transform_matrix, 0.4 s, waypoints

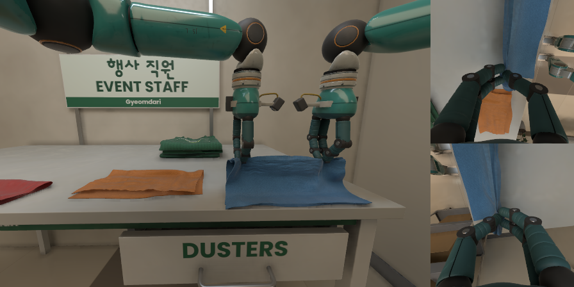R 518 -258 881, 7 0 -100, 100 0 7, 0, tips 0 -8 144, 12 2 147, -12 2 146. L 515 -65 881, 8 0 -100, -100 -1 -8, 0, tips 0 8 145, 12 -3 147, -12 -2 146. Base. Head 0 9. Camera 187 0 959, 99 0 -15, 0 -100 0
right matrix: -0.005 0.997 0.074 0.518 1.000 0.005 0.000 -0.258 -0.001 0.074 -0.997 0.881; gripper: 0.000; thumb: 0.000 -0.008 0.144; index: 0.012 0.002 0.147; middle: -0.012 0.002 0.146
left matrix: 0.006 -0.997 0.079 0.515 -1.000 -0.006 -0.004 -0.065 0.005 -0.079 -0.997 0.881; gripper: 0.000; thumb: 0.000 0.008 0.145; index: 0.012 -0.003 0.147; middle: -0.012 -0.002 0.146
base: 0.000 0.000 0.000
head: -0.001 0.150

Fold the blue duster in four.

right matrix: -0.004 0.999 0.045 0.545 1.000 0.004 0.000 -0.258 0.000 0.045 -0.999 0.857; thumb: 0.000 0.016 0.130; index: 0.012 -0.018 0.135; middle: -0.012 -0.018 0.135
left matrix: 0.005 -0.999 0.046 0.542 -1.000 -0.006 -0.004 -0.065 0.004 -0.046 -0.999 0.857; thumb: 0.000 -0.016 0.130; index: 0.012 0.018 0.135; middle: -0.012 0.017 0.135
head: -0.003 0.150
